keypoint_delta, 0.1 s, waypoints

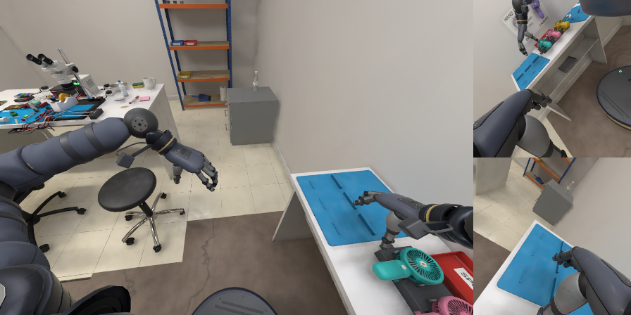R 366 424 191, 0 100 0, -1 0 100, 96, tips 15 -12 123, 21 106 124, 4 106 125, -13 107 122, -28 104 102. L -132 399 300, 0 100 0, -98 0 19, 96, tips 15 12 123, 21 -106 124, 4 -106 125, -12 -107 122, -28 -104 102. Base. Head 11 44. Camera 538, 0 69 72, 100 0 0

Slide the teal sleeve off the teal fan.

R501500499498500500501500500 L500500499499499501499499501 B500500439
